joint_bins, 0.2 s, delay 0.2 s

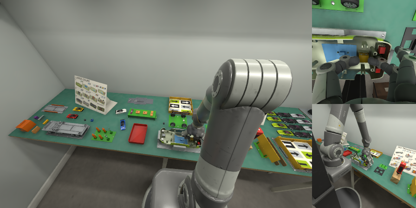R joints -2 17 -13 138 -5 28 73, 410 -79 70, 1 -5 -100, -5 -100 5, 20, tips 0 -24 158, 30 94 176, 0 20 161, -30 94 176. Torso joints 740. Base. Camera 21 163 812, 70 5 -71, 8 -100 0

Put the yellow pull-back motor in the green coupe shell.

128 128 128 128 128 128 128 45 128 128 128 128 130 127 128 128 128 128 130 127 128 128 128 128
